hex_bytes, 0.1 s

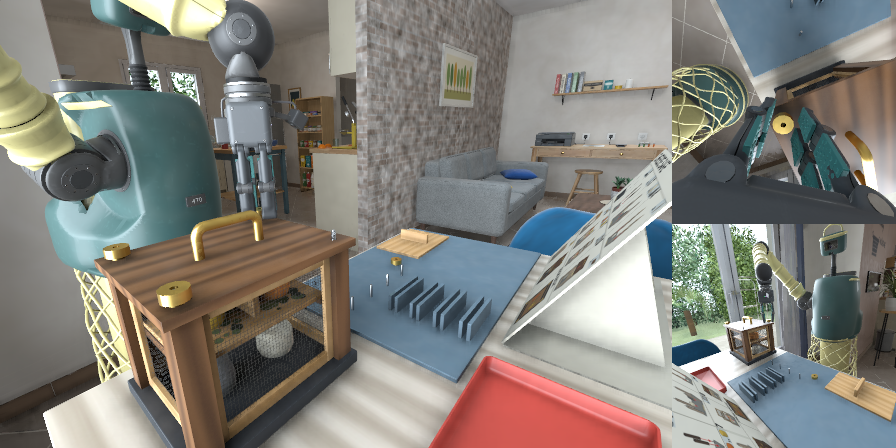R -123 112 486, 0 100 -1, 17 -1 -99, 33. Base. Camera 328, -1 29 96, 100 3 0

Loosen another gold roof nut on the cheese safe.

8008008008017F8AB0B55800800800
